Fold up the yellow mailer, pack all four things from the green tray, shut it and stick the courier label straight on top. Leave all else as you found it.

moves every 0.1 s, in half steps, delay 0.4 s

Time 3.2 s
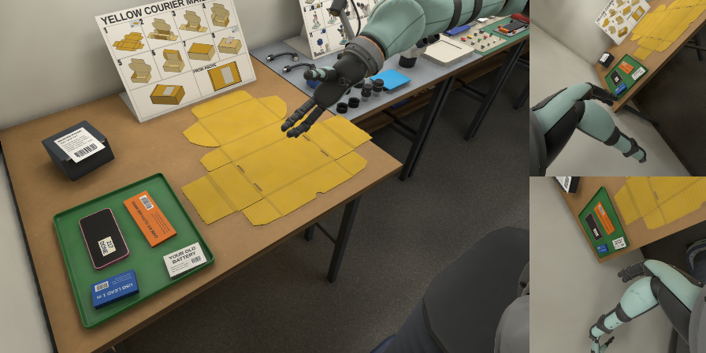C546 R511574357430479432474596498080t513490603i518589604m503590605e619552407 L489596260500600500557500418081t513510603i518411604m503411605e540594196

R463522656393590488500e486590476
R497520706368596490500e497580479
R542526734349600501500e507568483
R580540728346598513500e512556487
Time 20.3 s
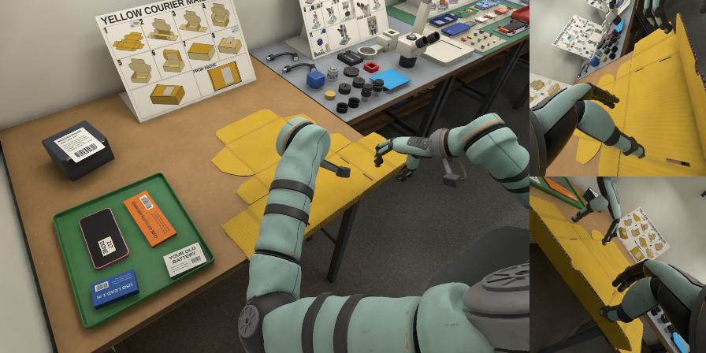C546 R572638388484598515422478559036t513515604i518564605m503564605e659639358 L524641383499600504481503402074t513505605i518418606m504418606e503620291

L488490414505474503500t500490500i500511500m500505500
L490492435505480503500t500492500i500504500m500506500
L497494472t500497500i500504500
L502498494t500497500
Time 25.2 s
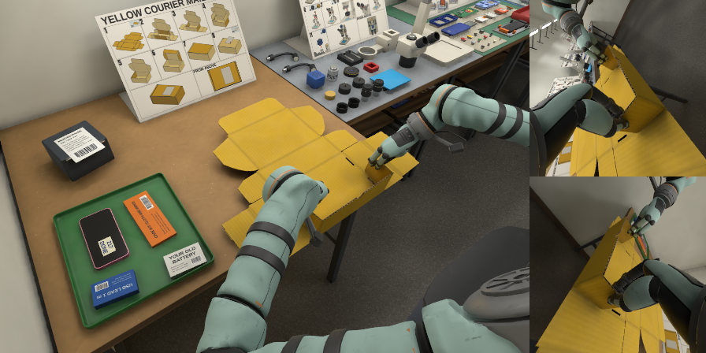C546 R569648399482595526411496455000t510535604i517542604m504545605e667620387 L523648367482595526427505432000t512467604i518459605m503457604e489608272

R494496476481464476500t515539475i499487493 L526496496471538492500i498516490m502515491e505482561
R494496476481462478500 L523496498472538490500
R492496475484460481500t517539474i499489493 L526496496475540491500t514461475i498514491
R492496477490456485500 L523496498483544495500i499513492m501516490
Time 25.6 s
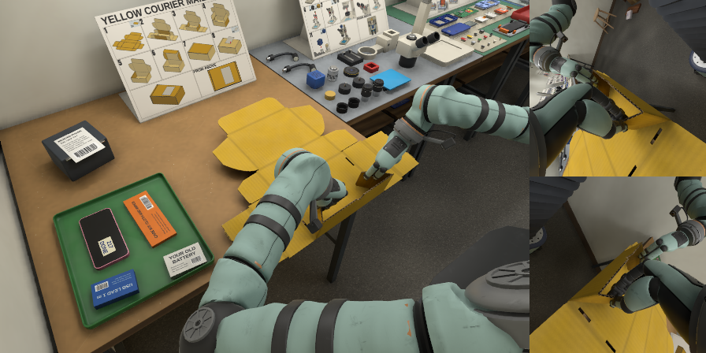C546 R565649391484596523430505429000t506534604i517537602m504547605e658617393 L532649368485596523408495460000t508469604i517464603m503455604e488605283

R492496481492458490500 L520496501490542497500i499511493
R491496485495474497500t513539475i499483488m501487493 L516494502495526497500t513462476i498517488m501512493
R493496488
hold
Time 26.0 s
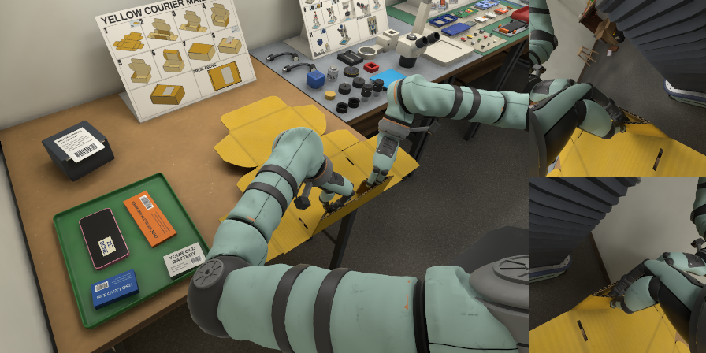C546 R564649386495600508455505411000t505533604i517536602m504545605e647611399 L537649367495600507401496490000t505469603i517466602m504456604e489601295

L514496504
hold
hold
hold
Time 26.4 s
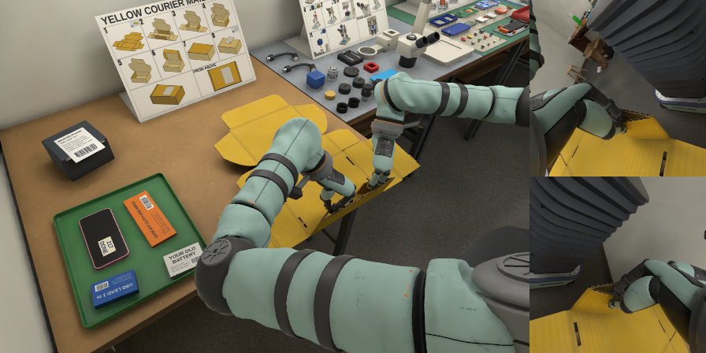C546 R564649385497600505470504405000t507532604i517537602m502544605e642608400 L537648366497600504400497506000t505470604i517467602m502457604e491599301

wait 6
R493498494499502502500 L509496504502496501500
R495498505503518505500 L498496508506480502500
R495498517506536510500t508531485i499488492m502491495 L485496510510466501500t510470486i499511492m502507496
R500498525506542510500t503509497i500496498m501497498e537522487 L477498508512460503500t503491498i500503498m501503499
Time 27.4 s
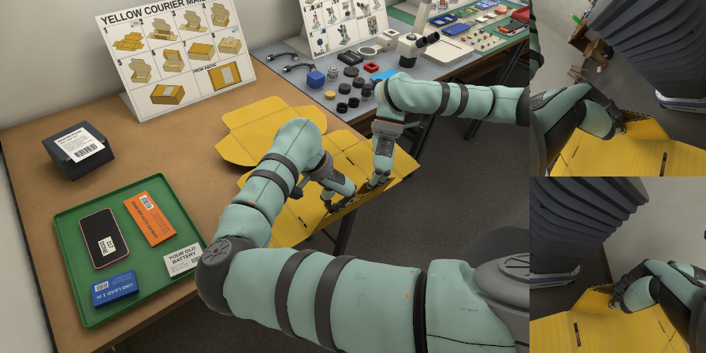C546 R564649385497600505470504405000t506531604i517536602m502544605e642608400 L537648366497600504400497506000t505471604i517467602m502458603e491599301

R505500528506542510500t502498500i500501500m500499499 L472500505512456503500t502502500i500499500m500501499
R508502531506544510500t502497501i500501500m501500500 L469500500510456501500t502504501i500499500m500500499
R512500532504544509500 L466500497508456500500t502502500i501501499m500501499
R515496529502544509500i500500499m500502500 L466496495509456498500t502501500i501501499m500499500
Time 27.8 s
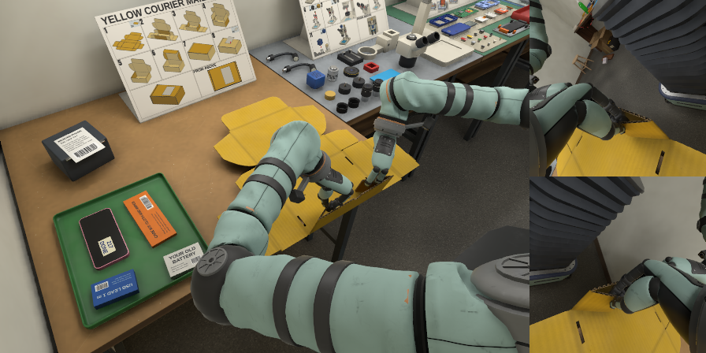C546 R564649388495600507457504410000t504532604i517536602m501545605e645609400 L536648368496600508400497492000t503469603i517467601m501456604e489600297

R516488525500544508500t501498500i500503500m499504500 L470488494507458496500t502503500i501496500m499495500
R515474521496542507500t504493499i500513501m500510500 L479474492503460495500t506507500i501482502m500489501
R513460514495538505500t506499499i500509501m501503500 L486460492502462494500t508502501i501484502m501494501
R509450506493532502500t505496500i500512502m501506501 L491450496500466494500t507505501i500482502m501491502
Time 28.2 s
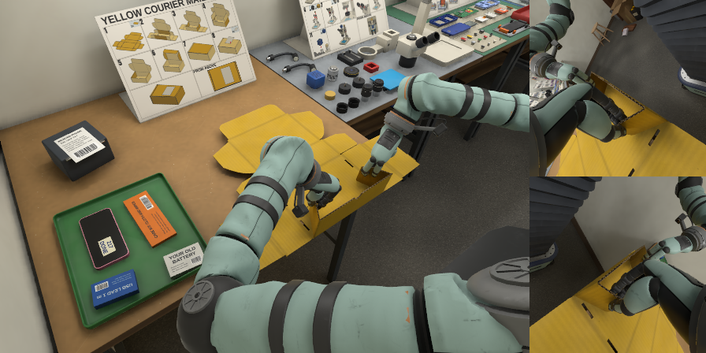C546 R565649394492599512433504426001t505529604i517539603m501545605e654613397 L530648369492599513407497463000t503473603i516464602m501456603e487601288

R504448501494526500500t503493500i500512501m501509500e504486507 L497450497500472494500t504507500i500486501m502489501
R502468501498516499500t502491500i500512501m501511500 L501468498t502506500
L501488498500496500500i500494501m501493500
Rt501496500i500505500
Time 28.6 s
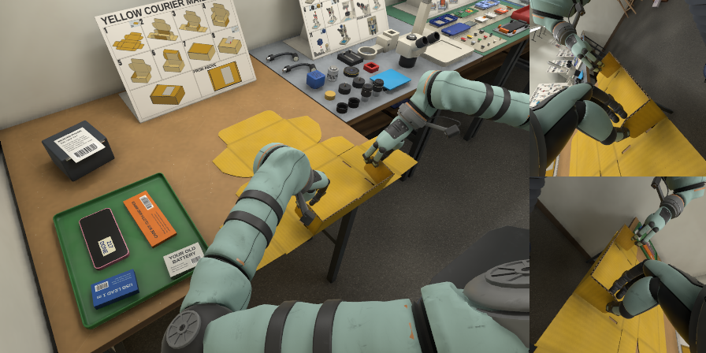C546 R568644399491599514411498455013t509524604i517548604m501552605e662612396 L523643368491599513426502433016t508479604i518452604m501448604e484599280

Ri500502500
hold
hold
L502498501
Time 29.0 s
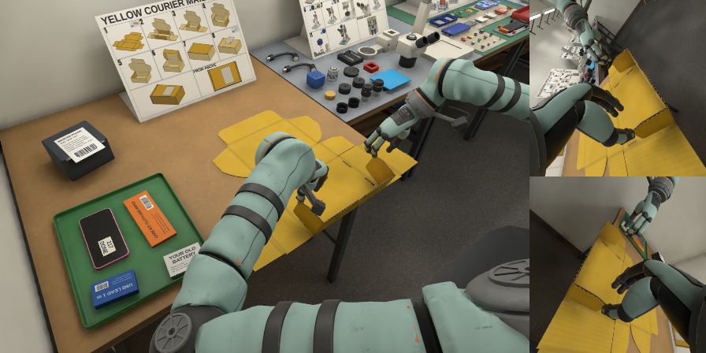C546 R568637400492599512406497467031t512517604i517561605m503561605e663610397 L523636367492599512435504424033t513484604i518438605m503438605e483596278

hold
hold
R498498506498500501500t500499500i500501500m500501500 L504498501498498499500m500499500
R485500540492508508500t500498500i500503500m500503500 L512498509497480497500t500506500i500494500m500494500
R473502580486516515500t500497500 L522498520498460493500t500502500i500497500m500497500e513524522
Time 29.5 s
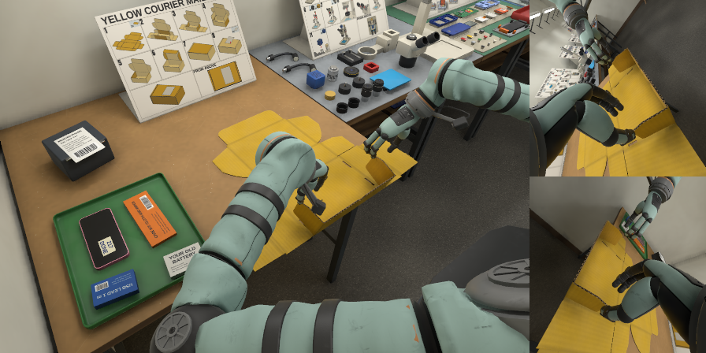C546 R568637400492599512406497466035t512515604i517563605m503563605e663610397 L523637368492599512435504424035t513485604i518437606m503437605e483596278

R468504597483520518500t500496500i500504500m501504500 L526498528498452493500t500507500i500492500m500493500e519530530
R468504599482520520500t500497500 L528498528496450493500t500502500i500498500m500498500
R468502599484520521500t500496500i500504500m500504500 L528498526496450493500t500507500i500494500m500493500
R469506595482520520500t500498500i500502500m500502500 L527498524496450493500t500502500i500499500m500498500
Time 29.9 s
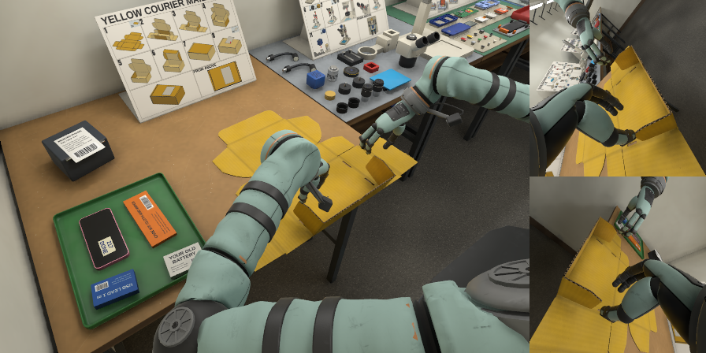C546 R566637406489599508405492470037t512515604i518564605m503564605e662611397 L524637369493599509444504417040t513487604i518435606m503434605e483597280

R478520585481516524500t500494500i500505500m500505500 L527500524496450493500t500507500i500493500m500493500
R492540570481510526500t500498500i500502500m500502500 L525510523498454493500t500502500i500498500m500498500
R508558548481504526500t500493500i500507500m500507500 L518534517497466495500t500507500i500493500m500493500
R516562527483500525500 L514554510499480498500t500511500i500490500m500490500
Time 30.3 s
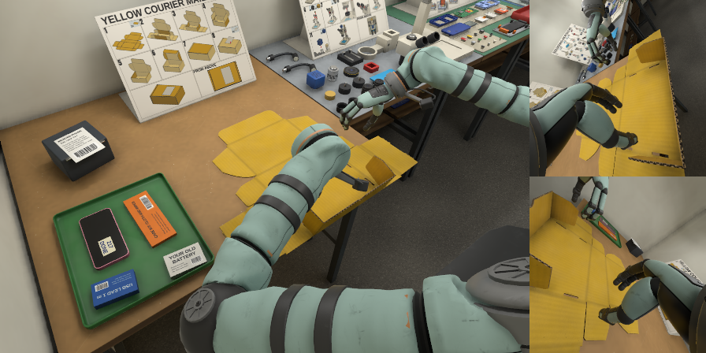C546 R559639425477597498404477485044t512511604i518568605m504568605e654612398 L529637375496600504474503403048t512491604i518430606m503430605e488602288

R512540509490500516500m500505500 L507564504500490500500t500515499i500488499m500485500
R504512499i500502500 L502566499i500489498
L499556496
L501542496
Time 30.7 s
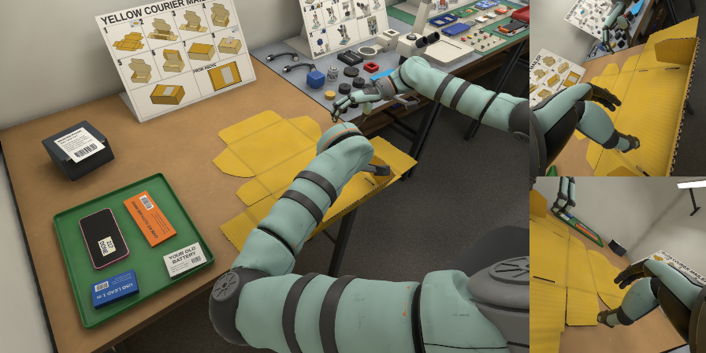C546 R556649441457588482410456497055t512506604i518573605m504573605e643613396 L535643380500600500509500400061t512497604i518424606m503424605e494608295

L501532498
R501496498502500501500 L501524498503500503500
R500498492511500507500 L503510497515500512500
R499502487517500513500 L504502493526500519500
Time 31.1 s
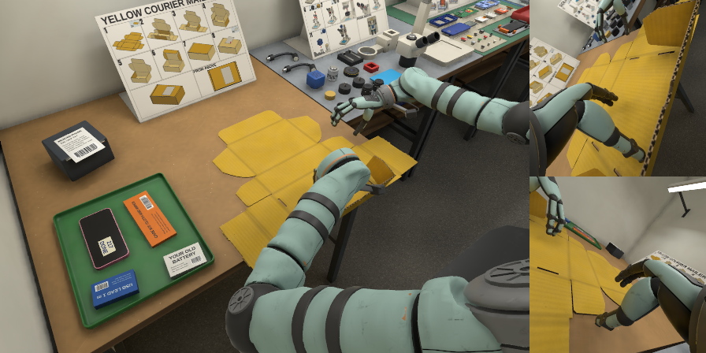C546 R557653442453586480413452498061t512503604i518576605m503576605e639614395 L535657381500600500511500401081t512510603i518411604m503410605e499615294

R492504483515500512500 L504498491526500519500t501500500
R484502481510500509500 L502500492519500513500t502500500m501500500
R480500482 L501500496511500507500
R480498482502500501500t500503500i500496500m500497500 L501502498502500501500m501501500
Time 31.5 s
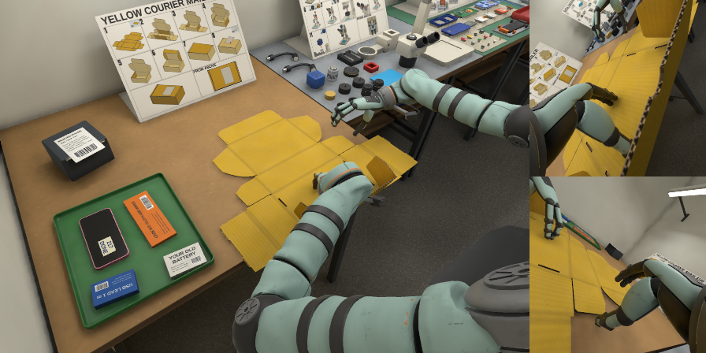C546 R557653441450585484414449496061t512503604i518576605m503577605e640615394 L535660381494599508511509401081t512511603i518411604m503410605e501618291

R484480483497500495500t501506500m500498500 L500504500493500494500t502500500
R488462484492500492500t501516500i500490500m500495500 L498504501487500488500
R478462480491502487500t503529497i500484499m500492499 L498506501479500484500
R463470474492502483500t503531494i500482498m500491498 L496508501477500484500t503499501m500501501
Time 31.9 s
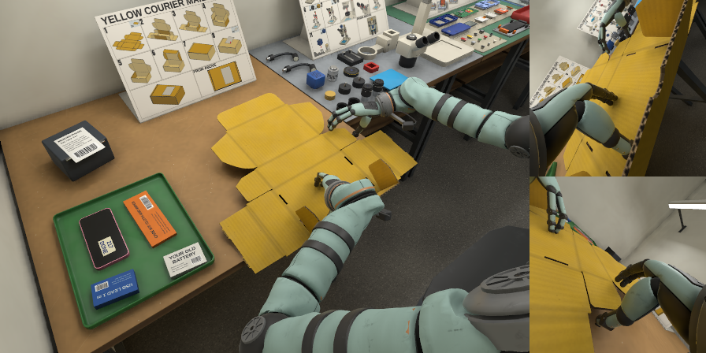C546 R553654438445583490417445493061t512503604i518576605m503577605e641619390 L536659380486597519510520403081t512511603i518411604m504410605e503622287

R456476470496502484500t503530491i499482497m500490498 L496508501485500488500
R453480467499502487500t502515495i499492498m500496499 L498506499490500491500t504499500
R454492463503502490500t499483505i500507502m500496502
R456504464504502493500t498474507i501509503m500497502
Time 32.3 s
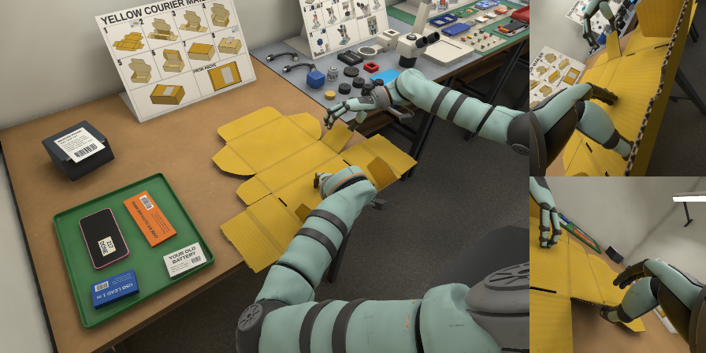C546 R549648434452587486413451496034t513520604i518563605m504570605e642618392 L535660381495600506511507401081t511511603i518411604m504410605e502620290

R457518466503500495500t498472505 Lt501500500m500502501
R462528471503500497500t499481501 Lt502500500
R469534475t500489500 Lt501499500
R477536479t501495500 Lt500498500m499502502
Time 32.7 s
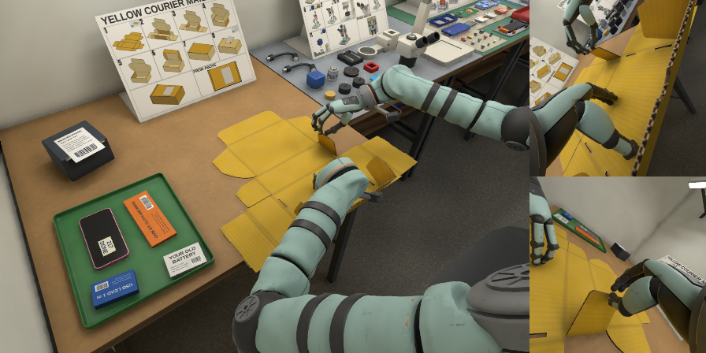C546 R540645427460590486409459497009t514536599i517553603m504564604e637616393 L535660381500600502511502401081t514510603i518411604m504410605e501618292

R487524488t501500500
R499502498502500499500t502501500i500501500m500502500 Lt500497501
R511476507506494493500t501514499i500495498m500499499 Lt500497501
R521456516507488487500t501507500i500504500m500504500
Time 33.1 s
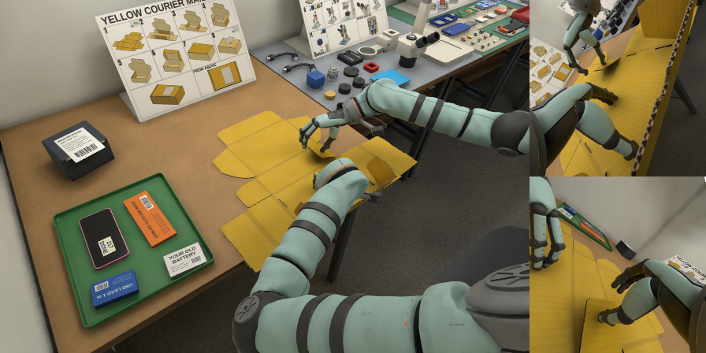C546 R531653420462592488408462497041t511507605i518561606m504561605e631617390 L535660381500600502511502401081t515510603i518411604m504410605e501618292

R529452524508490486500t500506500 Lt499497500m500503501
R536458528510498484500t500499500i500507501m500505501 Lt499498500
R537456531516508488500t500495500i500506500m500505500
R539452531519520492500t500498500i500502500m500502500 Lt499498500
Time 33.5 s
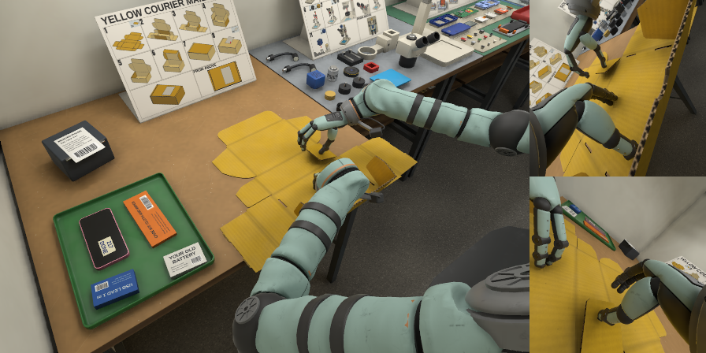C546 R532651421466594490406465493035t513512605i518559605m504561605e629616390 L535660381500600502511502401081t515508603i518411604m503410605e501618292

R562460516516532502500t500493500i500506500m500506500 Lt499498500
R585470498512542509500t500498500i500502500m500502500 Lt498498500
R606484482509544515500t500493500i500507500m500507500e621550456
R617498473508544519500t500498500i500502500m500501500e620562428
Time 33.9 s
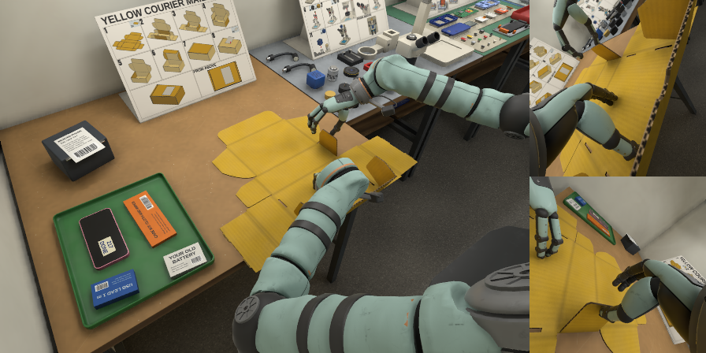C546 R540642428476597500403476492041t513513605i518566606m504567605e635611397 L535660381500600502511502401081t514507603i518411604m504410605e501618292

R620506470505544520500t500493500i500507500m500506500e611562407 Le497494505
R616512469506542518500t500497500i500502500m500502500e598558387
R607526462506538516500t500493500i500507500m500507500e581554366
R599542454508534517500t500497500i500503500m500503500 Lm500503502
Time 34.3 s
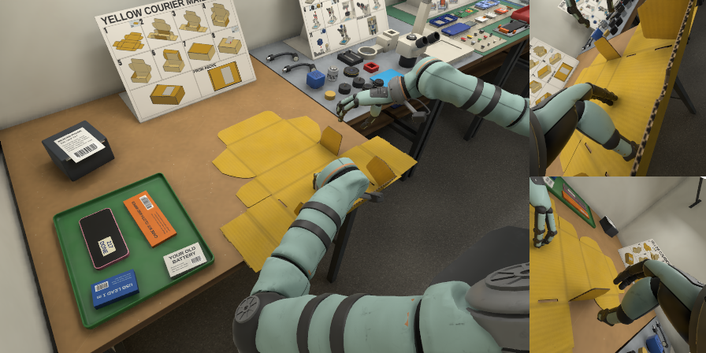C546 R560637427471594517407468520051t513508605i518571606m504571605e658616393 L535660381500600502511502401081t513507603i518411604m503410605e501618292

R589556447508532517500t500494500i500505500m500506500
R574560447509528515500
R544538468506516508500t500497500
R515514490 Lm500504501
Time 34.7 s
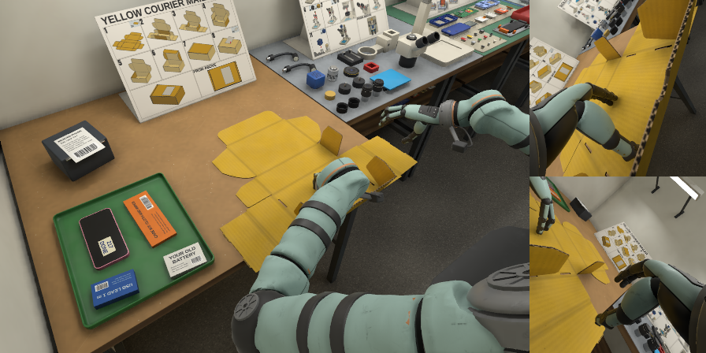C546 R584641419465588531423454544061t513502605i518577606m503576605e680629369 L535660381500600502511502401081t513506603i518411604m503410605e501617292

Lt500499500
hold
hold
hold
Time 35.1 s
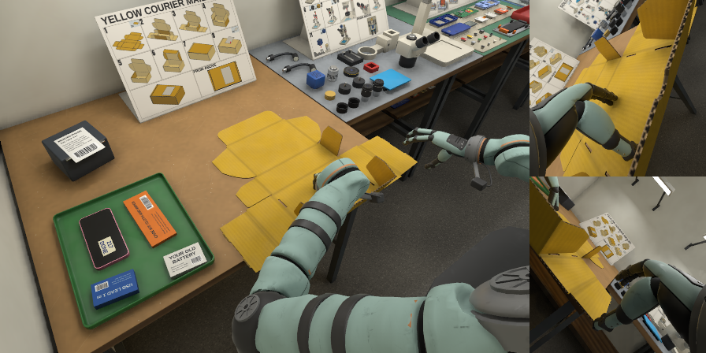C546 R597650411463583541435445552070t513498605i518580606m503581605e688634339 L535660381500600502511502401081t513506603i518411604m503409606e501617292

R498498499 Lt501499500
hold
hold
R500498500
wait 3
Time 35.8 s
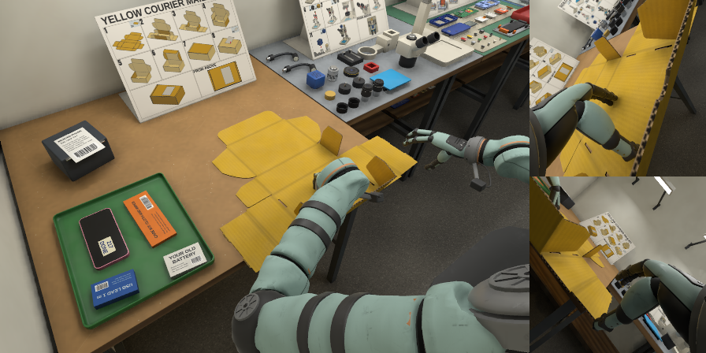C546 R597650411463583541435445553070t513498605i518580606m503581605e687634339 L535660381500600502511502401081t513506603i518411604m503410605e501617293

Lt501500501
hold
Lm500504501
Lt502500500
hold
hold
Lm500504502
hold
hold
Lm500504502
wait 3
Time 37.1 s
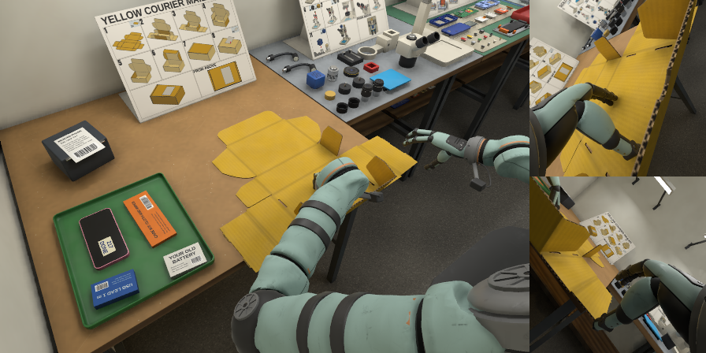C546 R597650411463583541435445553070t513498605i518580606m503581605e687634339 L535660381500600502511502401081t514506603i518411604m504410605e500617293

hold
hold
hold
Lm500503501
hold
Lt500499500
hold
hold
hold
hold
hold
Lm500504501
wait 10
Lt499499500
hold
hold
hold
Lm499504502
hold
hold
hold
hold
hold
Lm500504501
hold
hold
hold
hold
hold
Lt500499500
hold
hold
Lm500504502
hold
Lm501504502
hold
hold
R494520507
R488542513
R487546517
R487542517
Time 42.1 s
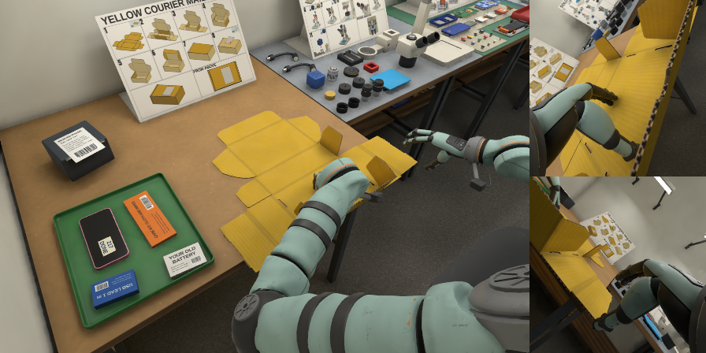C546 R597650411463583541435445553070t513498605i518580606m503581605e687634339 L535660381500600502511502401081t513506603i518411604m504410605e501617292

R482524522
R481504524 Lm500504501
R488478515
R495454505
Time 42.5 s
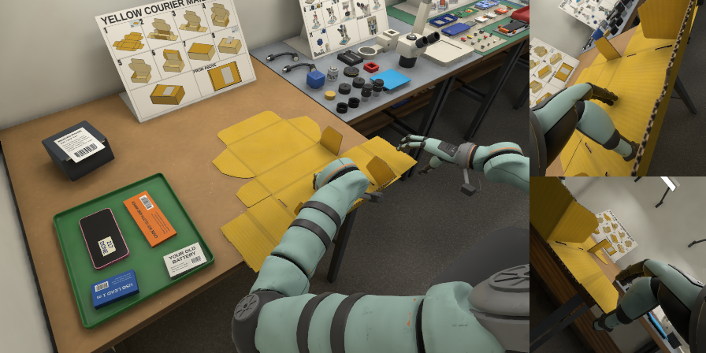C546 R595658414463583541435445553070t513498605i518580606m503581605e685635340 L535660381500600502512502401081t513506603i518411604m504410605e501617292

R494442498502498501500
R491438496503498503500
R487434494505500503500t500501500
R482432491507500504500t500502500
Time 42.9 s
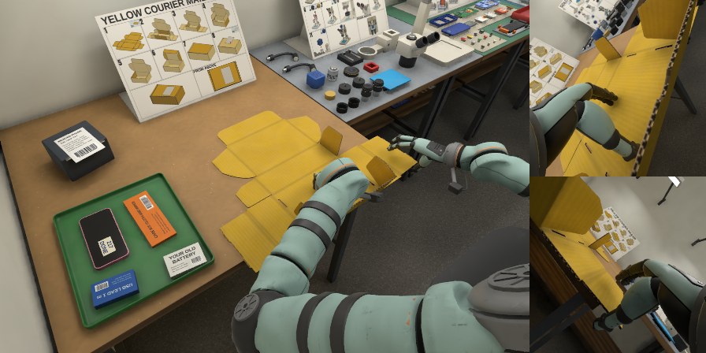C546 R592660419463584541435445553070t513498605i518580606m503581605e681636344 L535660381500600502512502401081t513506603i518411604m504410605e501617292

R473434485507500506500
R466436479507500506500t500504500
R460440473507500506500
R454444469507500506500 Lm500505501
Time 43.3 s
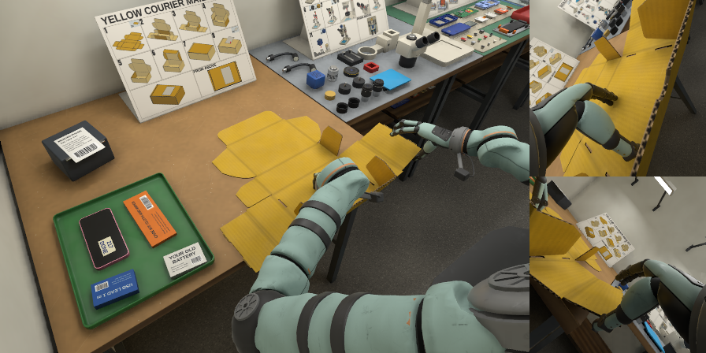C546 R590646418462582543435443551072t513496604i518580606m503581605e681636347 L535660381500600502511502401081t513505603i518411604m503410605e501617293

R451454464507502506500t499503501
R449462460505504505500e442514483
R445470457502508507500t500503501e448510486 Lm500505502
R454480463502508507500e463506492
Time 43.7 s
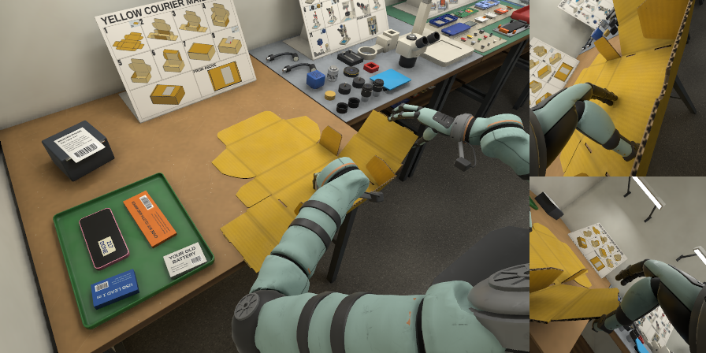C546 R583633414458578547438438548071t513497604i518580606m503581605e673639346 L535660381500600502512502401081t514505603i518411604m503410605e501617293

R500496492500500500500e521494528
R548514521496490493500t501501500 L499504496
R572526517487490486500 L499478496
R566530499480492480500t501496500i500503500m500503500 L499446496t499502501m499506502
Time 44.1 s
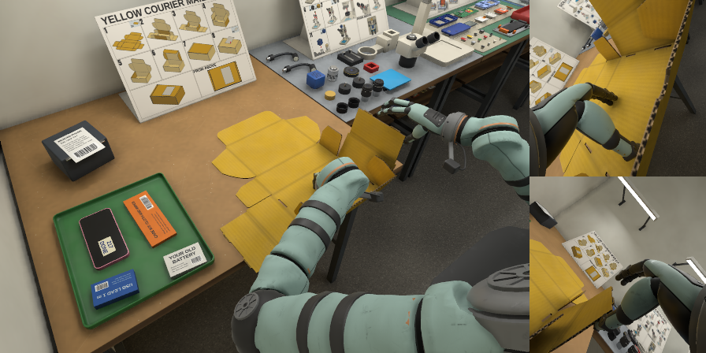C546 R571624405457574551442434548069t512498605i518580606m503581605e661642342 L535660381500600502511502401081t514505603i518411604m503410605e501617293

R520522489474488472500t501495500 L498426493t499504501m500500499
R469512486468482463500 L489428493500502500500t499500502i500505502m500502499
R437506488466478458500t500495499i500504499m500504500 L449450505509512496500m500501498
R426504491466476458500t500496499 L409474515517526492500t500494501i500506501m500500499
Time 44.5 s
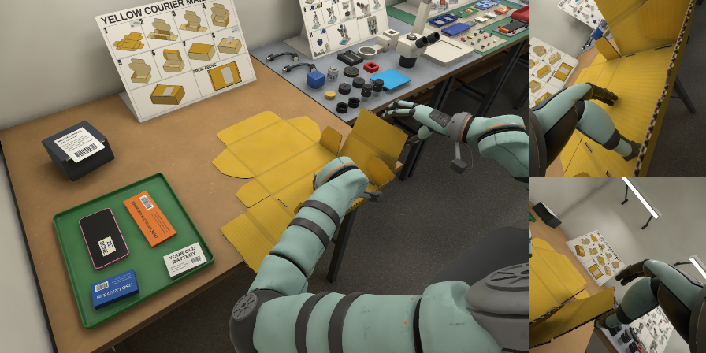C546 R578627406459578546438438548068t512500605i518580606m503581605e672639349 L535659381500600501511501401081t513505603i518411604m504413606e500616293

R423502492467474460500t500494499i500505499m500506500e385464590 L390484517520532493500t500495500i500504500m500504500
R430500490470476463500t500496499i500504499m500504500 L388482516525532492500t500494500i500505500m500505500
R459498491481484476500 L388482518525532492500t500497499
L388484518525530492500t500497500i500504500m500505500
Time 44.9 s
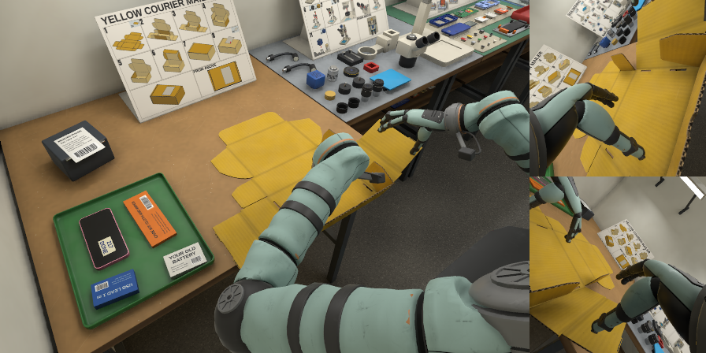C546 R575632403477594523420468550076t513495605i518584606m503584605e664636364 L530645381501600503508503400080t513507604i518414605m503416606e494610292

L395500514528526489500t500496500i500504500m500505500
L409520507529522483500i500501500m500501500
L437548496528516479500t500487500i499506501m500504500
L464564488525508478500t500501500i500501500m501500500
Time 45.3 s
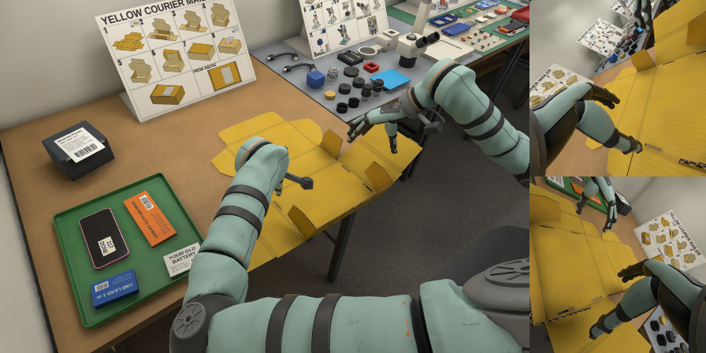C546 R562633401500600501408500539080t513490603i518589604m503589606e644629379 L506642386510598518483519403068t513500605i518420606m503420605e485600283

L486544490514502485500m500501500
L502514494i500498499m500499500
L507500498500500500500
L504496499t500501500
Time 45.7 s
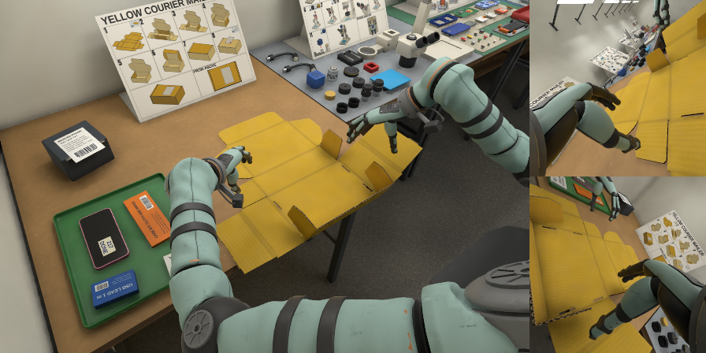C546 R562633401500600500408500539080t513489603i518590604m503590606e643629379 L487646388526590535472542413060t513495605i518423606m503423605e490607285

hold
hold
hold
hold
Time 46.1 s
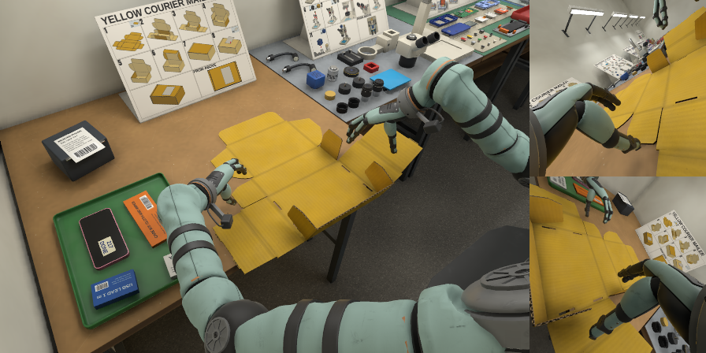C546 R562633401500600500408500539080t513489603i518590604m503590606e643629379 L485652386533585540474549417061t513498605i518424605m504424605e494612287

R504496499
hold
hold
hold
R466506470500504500500 L490498499500508500500
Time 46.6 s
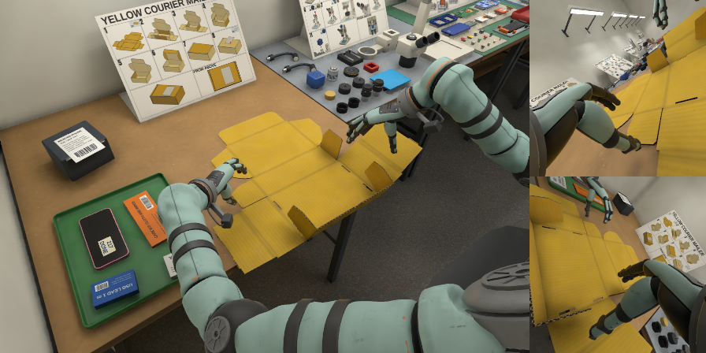C546 R562633401500600500408500539080t513489603i518590604m503590606e643629379 L485652387533586540474549417062t513498605i518423605m504424605e494612287

R431514440500506500500 L482496499500512500500
R419516431500506500500e438498484 L486496498500508500500
R422520434500506500500e451484504
R447540451e476490504
R472558472499502502500e498504493
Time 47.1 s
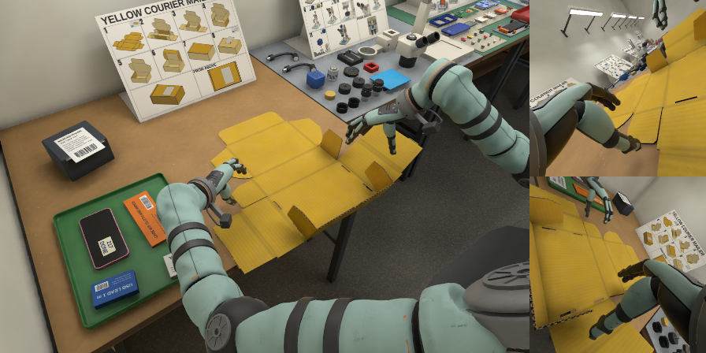C546 R559634399500600500408500540080t513489603i518590604m503590606e641630378 L484652387534586539472549417062t513498605i518423605m504424605e494611289

R489568487499502502500e513512491
R499570496
R504562501
R504550501
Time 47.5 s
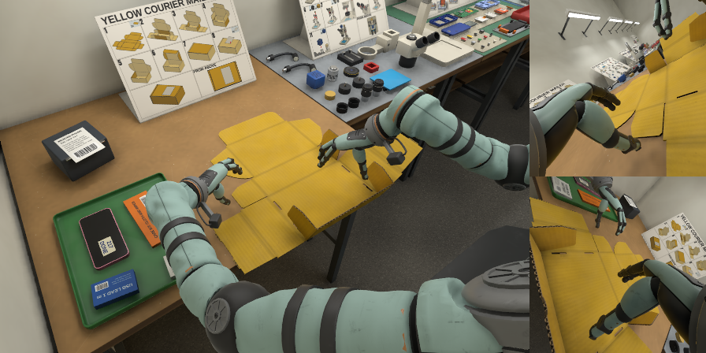C546 R544638386501600500410501544080t513489603i518590604m503590606e631628376 L482652387536585538469549418062t513498605i518423605m504424605e494610292

R502538499
R504526499503500503500 L504498499501500502500
R507512498516500510500 L509500498511500507500
R507508496528500518500 L513504499518500511500
